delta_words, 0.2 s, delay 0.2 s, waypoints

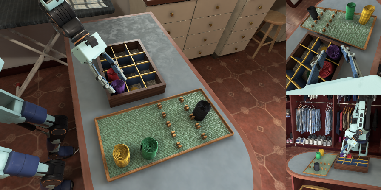R -88 482 419, 56 76 -33, -51 0 -86, 62. Base. Camera 567, 3 80 60, 100 -3 0

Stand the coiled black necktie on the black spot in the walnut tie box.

R up 20 tipaway 0 B499500500
